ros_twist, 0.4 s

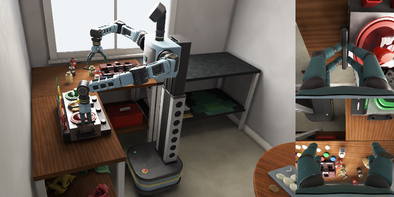R 416 -283 275, 0 0 -100, 100 0 0, 112, tips 18 -71 128, 19 71 128, -19 71 128, -19 -71 128. L 607 278 142, 0 -2 -100, 0 -100 2, 6, tips 19 10 130, 19 -12 130, -19 -12 131, -19 10 130. Base. Camera 775 1530 1013, -35 -80 -49, -93 37 6

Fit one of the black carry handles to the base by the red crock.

right_twist: {linear: {x: 0.002, y: 0.000, z: -0.001}, angular: {x: 0.00, y: 0.00, z: 0.00}}
right_gripper: {position: 0.112}
right_thumb: {thumb_x: 0.000, thumb_y: 0.000, thumb_z: 0.000}
right_index: {index_x: 0.000, index_y: 0.000, index_z: 0.000}
right_middle: {middle_x: 0.000, middle_y: 0.000, middle_z: 0.000}
right_ring: {ring_x: 0.000, ring_y: 0.000, ring_z: 0.000}
left_twist: {linear: {x: 0.001, y: 0.000, z: 0.023}, angular: {x: 0.00, y: 0.00, z: 0.00}}
left_gripper: {position: 0.000}
left_thumb: {thumb_x: 0.000, thumb_y: 0.000, thumb_z: 0.000}
left_index: {index_x: 0.000, index_y: 0.000, index_z: 0.000}
left_middle: {middle_x: 0.000, middle_y: 0.000, middle_z: 0.000}
left_ring: {ring_x: 0.000, ring_y: 0.000, ring_z: 0.000}
cmd_vel: {linear: {x: 0.000, y: 0.000}, angular: {z: 0.000}}
